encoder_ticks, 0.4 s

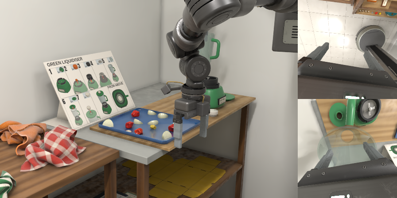R joints 120 57 -130 91 -75 15 -51, 507 -508 311, 0 0 -100, 15 99 0, 95. L joints 88 66 -122 130 -63 -22 126, 321 401 135, 1 1 -100, -38 -93 -1, 110. Torso joints 923. Camera 76 1417 534, 33 -90 -26, -94 -35 1
3409,2692,565,3079,1198,2222,1468,95,3046,2802,656,3524,1333,1793,3484,110,923

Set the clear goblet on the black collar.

3463,2686,542,3231,1217,2215,1207,105,3045,2803,656,3524,1334,1793,3483,110,924
